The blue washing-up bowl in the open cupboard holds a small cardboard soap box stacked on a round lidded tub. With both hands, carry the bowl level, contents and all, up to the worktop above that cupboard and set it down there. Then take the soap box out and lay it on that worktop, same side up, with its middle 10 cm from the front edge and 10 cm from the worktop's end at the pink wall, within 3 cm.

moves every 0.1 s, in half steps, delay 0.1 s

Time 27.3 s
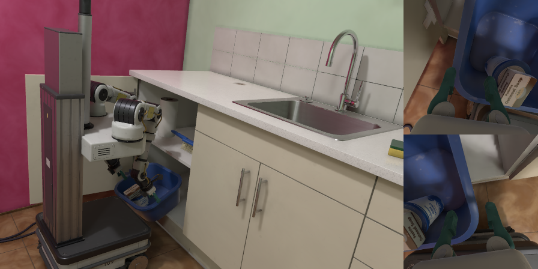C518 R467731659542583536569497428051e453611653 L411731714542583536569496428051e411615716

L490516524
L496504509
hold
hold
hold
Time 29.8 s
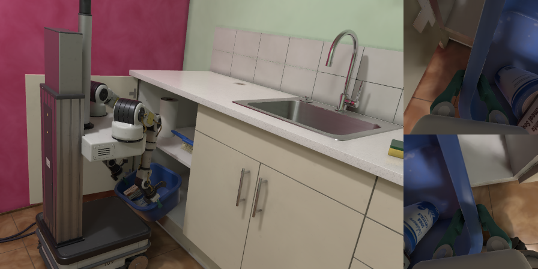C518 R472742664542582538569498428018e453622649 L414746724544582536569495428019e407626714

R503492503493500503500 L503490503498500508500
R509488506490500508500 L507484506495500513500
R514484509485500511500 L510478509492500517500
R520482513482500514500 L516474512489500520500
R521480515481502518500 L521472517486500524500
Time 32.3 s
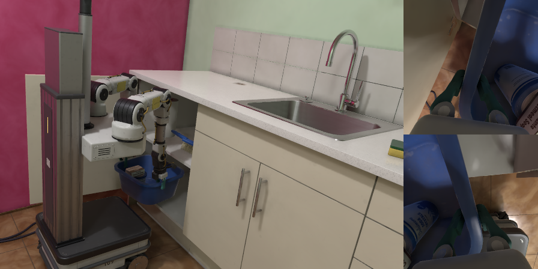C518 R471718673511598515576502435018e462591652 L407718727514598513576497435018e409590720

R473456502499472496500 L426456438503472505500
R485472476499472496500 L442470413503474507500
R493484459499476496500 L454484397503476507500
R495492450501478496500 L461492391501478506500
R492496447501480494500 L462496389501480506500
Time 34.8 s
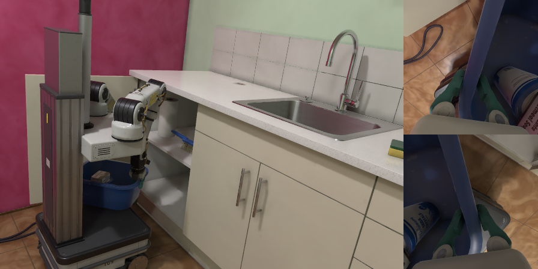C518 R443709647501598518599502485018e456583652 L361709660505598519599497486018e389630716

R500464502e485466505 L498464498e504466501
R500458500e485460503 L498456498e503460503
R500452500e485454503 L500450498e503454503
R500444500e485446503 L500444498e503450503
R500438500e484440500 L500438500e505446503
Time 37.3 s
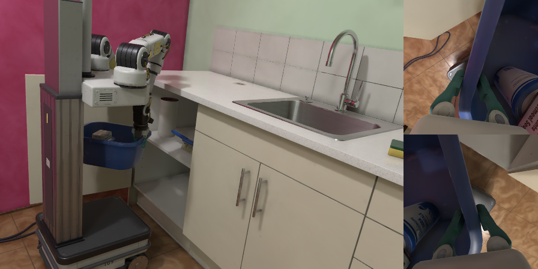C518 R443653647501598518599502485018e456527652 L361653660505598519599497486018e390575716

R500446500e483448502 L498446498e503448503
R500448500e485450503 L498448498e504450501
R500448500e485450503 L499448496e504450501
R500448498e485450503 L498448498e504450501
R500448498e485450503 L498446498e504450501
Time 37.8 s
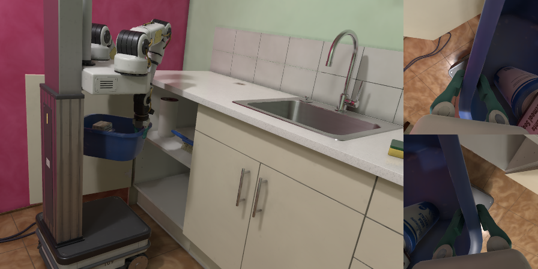C518 R444641648501598518599502485018e455515652 L361642660505598519599497487018e390563716

R500448498e485450503 L498446498e504450501
R500446498e485448503 L499446496e503450503
R500448498e485450503 L499448496e502452500
R500450498e485450503 L498448498e504450501
R500450500e485452503 L498448498e504450501
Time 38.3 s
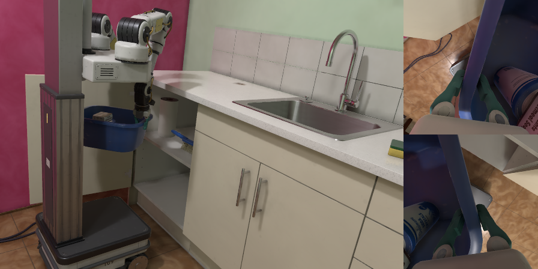C518 R443630647501598518599502485018e455504652 L361630660505598519599497486018e390552716

R500448500e485450503 L500448498e504450501
R500448498e485450503 L499448496e502450500
R500448498e485450503 L499448496e504450501
R500448498e485450505 L499448496e504450501
R500454498e485456505 L498452498e504450501
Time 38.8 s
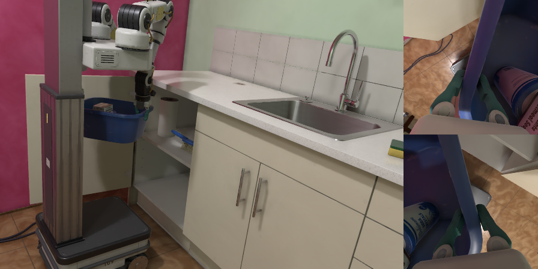C518 R444618648501598518599502485018e456492652 L361619660505598519599497487018e390540716

R500460498e485462505 L498458498e502454500
R500466498e485470505 L498466498e502464500
R500474500e483474504 L498474498e502474500
R500482500e485486503 L498480498
hold
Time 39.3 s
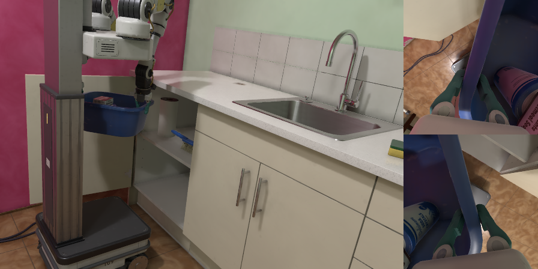C518 R443611648501598519599502485018e456484653 L361611660505598519599497486018e390531716

R500492498
hold
hold
R500490498 L499490496
R500484498e483484504 L499484496e504486501
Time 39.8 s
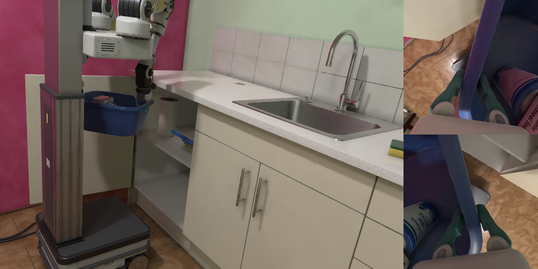C518 R443610647501598519599502485018e456484652 L361611660505598519599497486018e390530716

R500472498e483474504 L498472498e504474501
R500460500e483462504 L498460498e504460501
R500448500e483450502 L498448498e503452503
R500438500e484440500 L499438496e503446503
R500436498e484438500 L499436496e503444503
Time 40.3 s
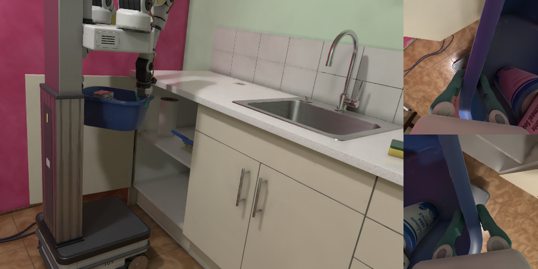C518 R443603648501598518599502485018e456477652 L361603660505598518599497486018e390524716

R500440498e483440502 L498438498e503446503
R500444498e485446503 L498444498e505448503
R500446498e485448503 L498446498e504450501
R500448498e485450503 L499446496e504450501
R500448498e485450503 L499446496e504450501
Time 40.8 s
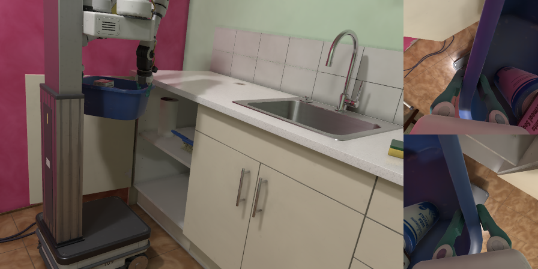C518 R443589648501598519599502485018e455464652 L361590660505598519599497486018e390512716

R500448498e485450503 L499448496e504450501
R500448498e483450504 L498446498e504448501
R500446498e483448502 L498446498e503448503
R500448498e485450503 L498448498e503450503
R500450498e485452503 L499450496e502452500
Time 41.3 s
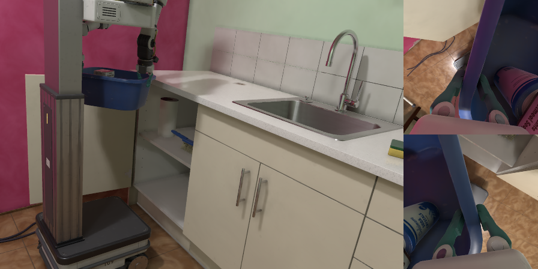C518 R444578648501598519599502485018e456452652 L361578660505598519599497486018e390500716

R500450498e485452503 L499448496e504450501
R500448498e485450503 L499446496e504450501
R500448498e483450502 L499446496e504450501
R500454498e483456504 L499454496e502454500
R500466498e484468507 L499464496e502460498
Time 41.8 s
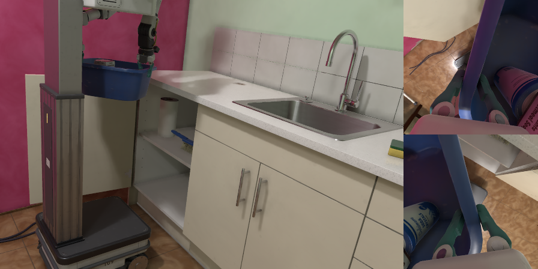C518 R444566648501598519599502485018e456440652 L361567660505598519599497487018e390488716

R500478498 L499478496e502474498
R500488498
hold
hold
L498492498
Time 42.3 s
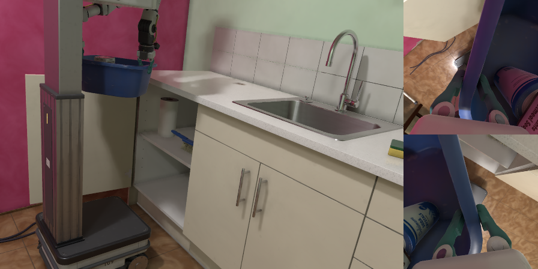C518 R444563648501598519599502485018e456437653 L361564660505598519599497487018e389483716

hold
R498494500 L498492498
R493490511503498495500 L492490506503500507500
R486486526 L484486517
R476480542503498495500 L475478535503500507500
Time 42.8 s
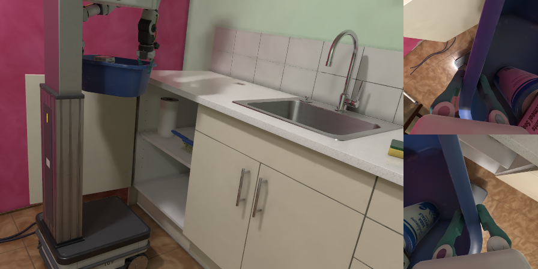C518 R443563649501598519599502486018e455436653 L360563661505598519599497487018e390483716

R471474553503498495500 L468472548505500507500
R468466558505502495500 L467466562505502505500
R469462556506504493500 L470464569505506505500
R474458551503508495500 L476460577505510505500
R478456544503512495500 L484456580506514508500
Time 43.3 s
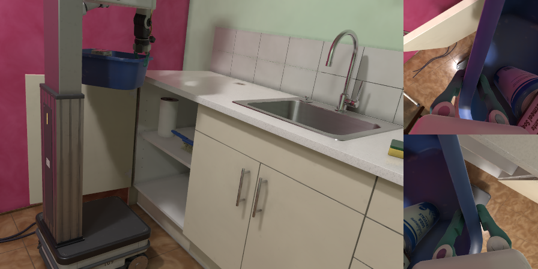C518 R436557662501598521599502484018e446429653 L353557675506598519599497486018e392473721

R486454534503518495500 L494452587506520508500
R492452525501522494500 L508450590505524507500
R502450517501526496500 L526450592505528505500e577420487
R512452511501528496500 L540452593505530505500e583422476
R524458503499530496500 L558456589507532504500e588422465
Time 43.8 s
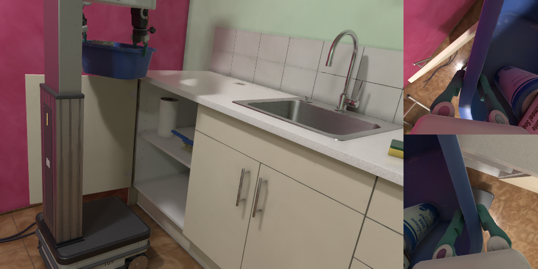C518 R433547670506598521594502466018e437419649 L355547697509598518595497468019e404455722

R533462499499530496500 L571462584507532504500
R546470498499526496500 L585468575507530504500
R554476496499524496500 L594474567507528504500
R564484496497522495500 L602480556505524503500e564440435
R571488496497520495500 L608486549505522503500e556450433
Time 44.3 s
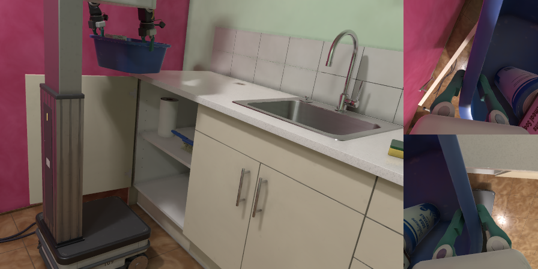C518 R443540671510598520583502444018e437413646 L374540717513598516584498446019e422437712

R579494497497516495500 L611492542506518501500e550456435
R583496496499514496500 L613494536506516501500e543460438
R587500495499512496500 L614496530506514501500
R589502496499512494500 L615498528506514501500
R591504496497510493500 L617500525506514501500
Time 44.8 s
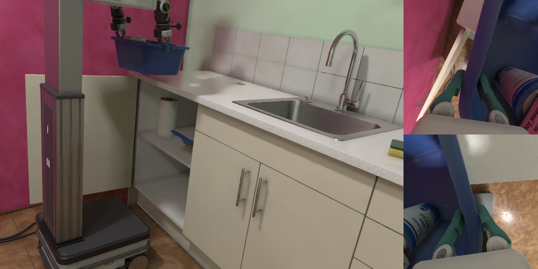C518 R463540672512598518575503434018e449413644 L400541727514598514576499435019e432426699

R593504497497510493500 L618500523506512501500
R594504495497510493500 L617500519504512499500e518488465
R595504495497510493500 L617500517504510499500
R598504494497508495500 L620498515504510501500
R598502494497508493500 L620496515504510501500
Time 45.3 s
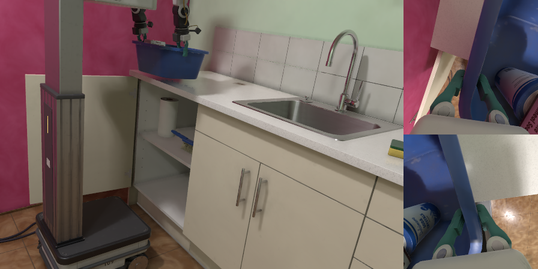C518 R485542673513598516569503427018e462416643 L428543733516598514570499428019e436423692

R598500494497508493500 L620496515504510499500e517508479
R595500495497510493500 L616496514504510499500e525520473
R588500493497508493500 L608488512504510499500
R576500493498508491500 L592490509506508501500
R547514492 L559506503504506501500
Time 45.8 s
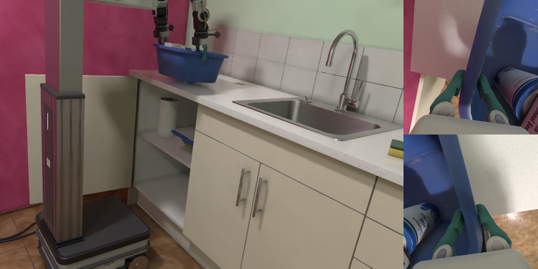C518 R508543673514598516563504423018e473422640 L455543737517598513564499423019e440427687

R520528492495502493500 L527524500
R503534495 L505530497
R497526495 L498522498
R497514495 L497510495
hold
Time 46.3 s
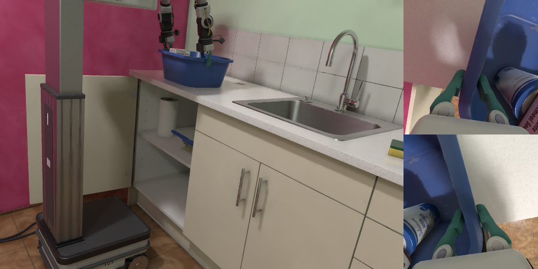C518 R512550673516597516561503421018e476429641 L461550738518598513564499423019e442434687

hold
hold
R499502496495498497526 L499502496502504502526
hold
hold
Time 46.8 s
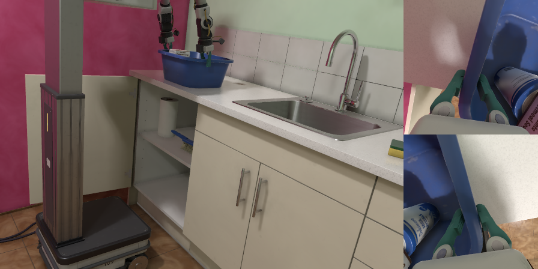C518 R513550673517597516561502421018e476429641 L461550738518597513564499423019e442434687

hold
hold
R499498496498498500500
R495488493498498500527 L495488495502500500527
R492470490 L490470491500500502500
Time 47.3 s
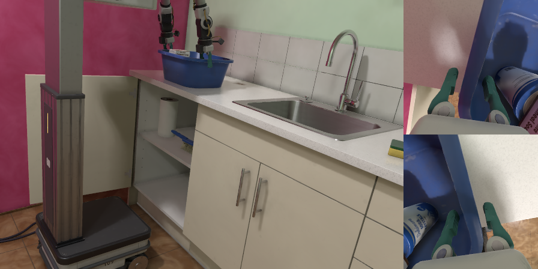C518 R512550672517598514562500422049e475430642 L461550738517598514563500422049e443435687

R485444484498500502500 L487444485
R477420476497498503500 L485420474
R467414464497490505500 L495420452502500498500
R462430452494478507500 L515438425506500493500
R458452441492470508500 L534464407509500490500
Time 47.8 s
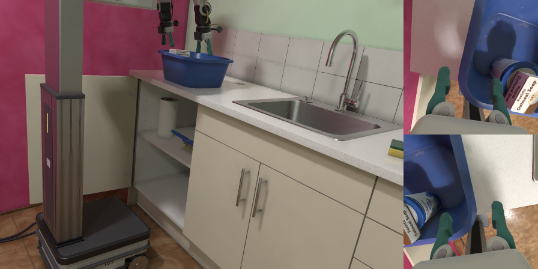C518 R507535667515598513566500425071e471417638 L459536731518597514563500422072e441422681

R459466439492466508500 L546478398509500488500
R460474440492466506500 L546488398511500486500
R460476440492466506500 L546490398511500486500e516498393
R465478447493470505500 L539490410511500488500e513506390
R471482456495476505500 L533490429507500489500e506510411
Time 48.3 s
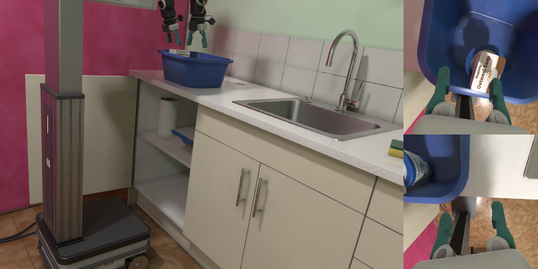C518 R498527653507599510584500446071e471405628 L470531707528593523563500422072e441413664

R480488473495486503500 L520494455504500493500e500508445
R489494487498494502500 Le502506474
hold
hold
hold
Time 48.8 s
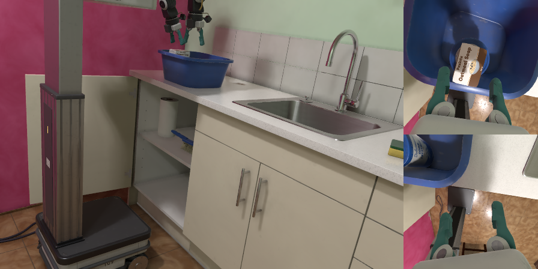C518 R495526648504600508589500454071e470401624 L474530700531591525563500422072e442415651

hold
hold
R497498497 L497498497
R494498499 L495498497
hold
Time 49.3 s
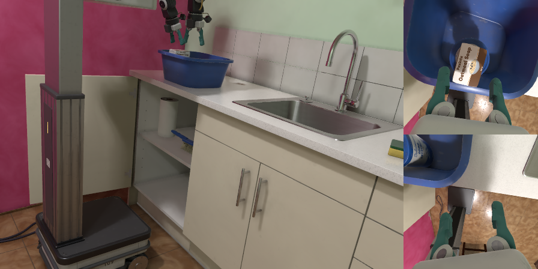C518 R495526648504600508589500454071e470401624 L474530699532591525562500422072e442415650

R496498499
L498498500
hold
L500500500
L505510505
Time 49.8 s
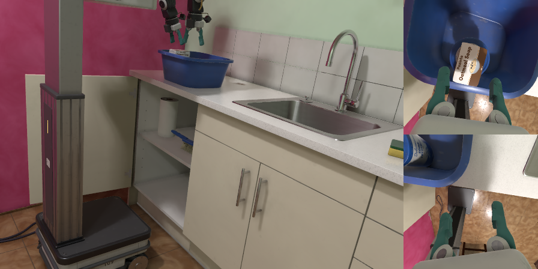C518 R494526648504600508589500454071e470401624 L474530699532591525562500422072e441415650

L512522511502500498500
L518536519
L524542522
L522540521
L518534519
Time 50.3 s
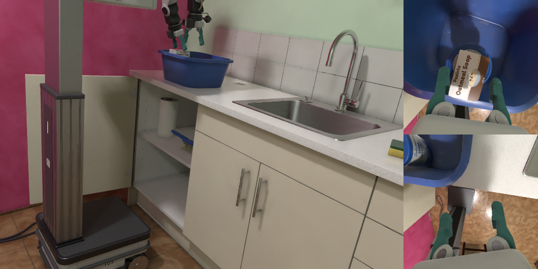C518 R494525648504600508589500454071e470401624 L478538703532591526563500422072e445422652

L510520510
hold
hold
L498498500500500500460
L498498500500500500460
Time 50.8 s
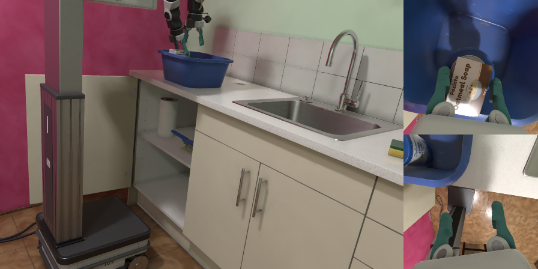C518 R494525648504600508589500454071e470401624 L480542705532591526563500422072e447427655

L498498500500500500460
hold
hold
L498498500500500500490
L498498500500500500490
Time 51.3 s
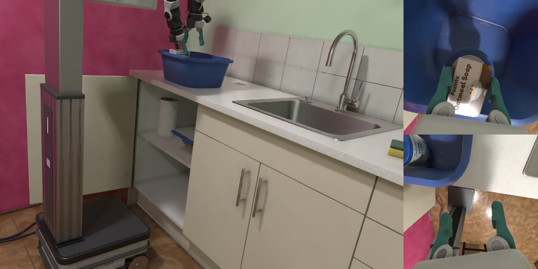C518 R494526648504600508589500454071e470401624 L480542705532591526563501422063e447427655

L498498500500500500490
L496498499500500498490
hold
hold
hold
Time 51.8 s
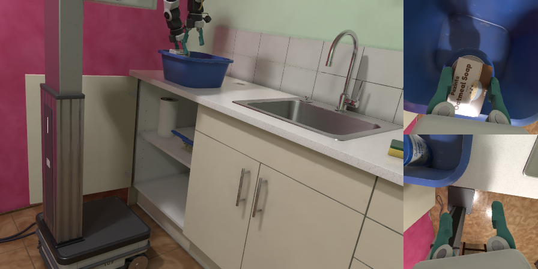C518 R494526648504600508589500454071e470401624 L480542705532591526563500422062e447427655

hold
hold
hold
hold
L498500500
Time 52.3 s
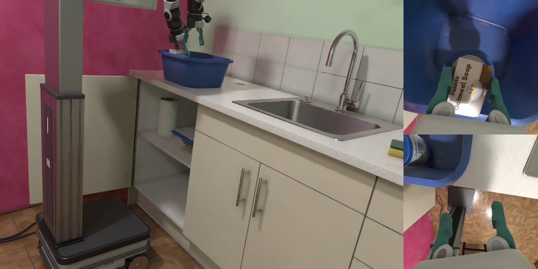C518 R494526648504600508589500454071e470401624 L480542705532591526563500422062e447427655

hold
hold
L498480502498500500500
L495460503
L488436509
